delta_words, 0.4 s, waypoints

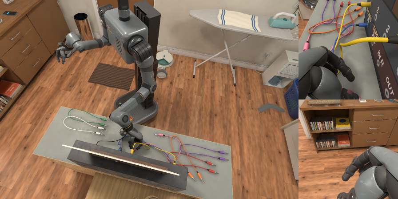R -622 907 880, -22 83 -51, -79 16 60, 11, tips 17 27 124, 25 65 125, 6 44 75, -13 40 67. L -45 1017 275, -16 82 -55, -97 -22 -5, 11, tips 17 -27 124, 25 -66 125, 6 -44 75, -13 -40 66. Base. Camera 1076, 4 85 52, 100 -5 0

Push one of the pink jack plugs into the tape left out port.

R right 1 close 1t500500500i500500500m500500499r500500500 L right 9 up 2 away 13 tipnear 1 cw 18 tipright 3t500500500i500499500m500500500r500500499
